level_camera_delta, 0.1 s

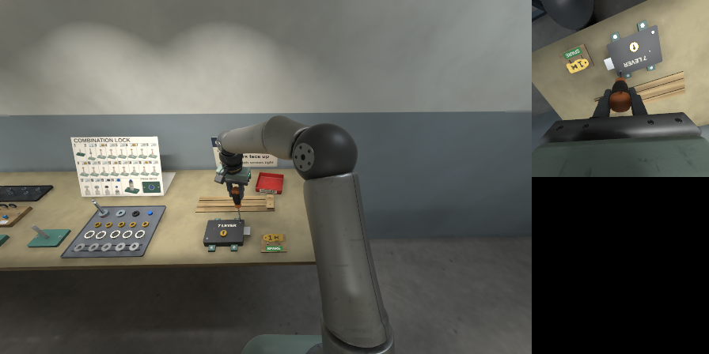R -111 541 528, 1 100 -2, -97 1 23, 31. Camera 750, 0 65 76, 100 0 0

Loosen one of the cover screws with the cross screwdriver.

R500505501500440501492
